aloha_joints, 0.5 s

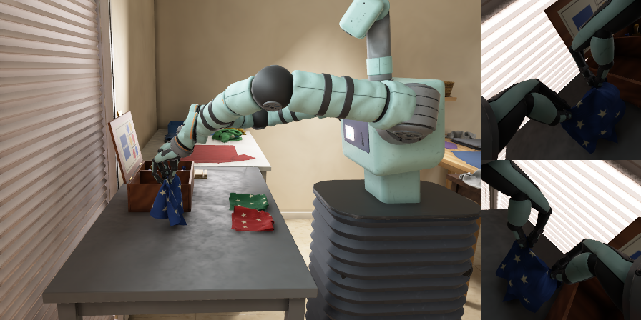R joints 67 47 -50 87 75 -67 63, 635 -128 159, 0 24 -97, 98 18 4, 0, tips 12 31 105, 17 41 105, 3 42 104. L joints 108 27 -107 71 84 -38 89, 636 -51 157, 0 -24 -97, -98 19 -4, 0, tips 13 -30 105, 18 -41 105, 3 -44 104. Torso joints 216. Base. Camera 520 1014 478, -9 -97 -24, -100 8 3
[1.882, 0.468, -1.874, 1.239, 1.459, -0.661, 1.555, 0.00, 0.013, -0.030, 0.105, 0.018, -0.041, 0.105, 0.003, -0.044, 0.104, 1.174, 0.829, -0.877, 1.513, 1.310, -1.174, 1.101, 0.00, 0.012, 0.031, 0.105, 0.017, 0.041, 0.105, 0.003, 0.042, 0.104, 0.216, 0.000, 0.000, 0.000]

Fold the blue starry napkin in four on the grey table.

[1.913, 0.505, -1.838, 1.231, 1.564, -0.698, 1.456, 0.00, 0.015, -0.050, 0.096, 0.016, -0.026, 0.098, 0.003, -0.042, 0.103, 1.239, 0.816, -0.870, 1.481, 1.365, -1.227, 1.105, 0.00, 0.015, 0.053, 0.096, 0.016, 0.026, 0.098, 0.004, 0.039, 0.103, 0.216, 0.000, 0.000, 0.000]
